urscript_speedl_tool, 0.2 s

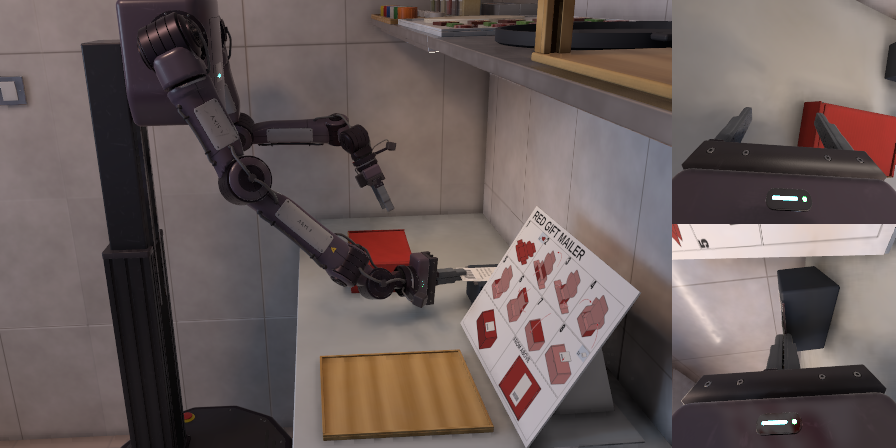R 266 602 1371, 94 6 34, -6 100 -1, 0. L 129 560 1775, 42 89 -18, 9 -23 -97, 91. Base. Camera 680, -1 33 95, 100 3 0

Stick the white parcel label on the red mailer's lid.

speedl(in_tool([-0.015, -0.072, -0.051, 0.16, 0.00, -0.03]), a=5) # right
rq_move(254) # right
speedl(in_tool([0.001, 0.000, 0.002, 0.00, 0.00, 0.00]), a=5) # left
rq_move(44) # left
set_base([0.000, 0.000, 0.00])
